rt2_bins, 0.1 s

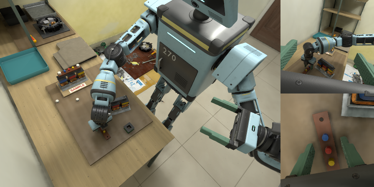R 548 -49 858, -1 -17 -99, -100 3 1, 51. L 343 313 1305, 33 -94 -7, -94 -33 -1, 110. Base. Camera 683 326 1709, -44 -40 -81, -76 64 10

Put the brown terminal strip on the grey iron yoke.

0 128 128 127 128 128 128 137 128 128 128 128 128 128 0 128 128 128
